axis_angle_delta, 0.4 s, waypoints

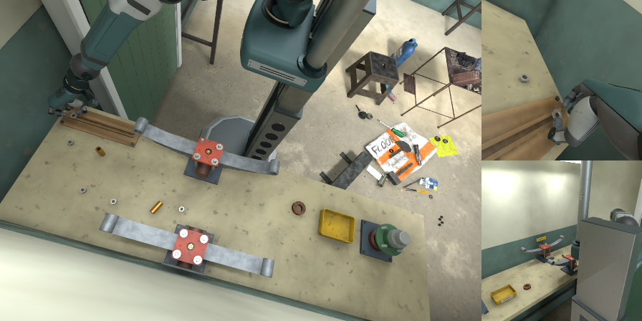R 651 392 18, 0 0 -100, 85 53 0, 15, tips 18 26 107, 17 68 108, 6 43 74. Base. Camera 112 741 866, -9 -41 -91, -95 -24 21

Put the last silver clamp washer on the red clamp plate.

position: 0.0 0.0 -1.0; rotation: 0.87 -0.44 0.23 0.1; gripper: 0.6; thumb: 0.0 0.4 0.0; index: 0.1 -0.9 0.0; middle: -0.1 0.0 0.0
base: 0.0 0.0 0.0
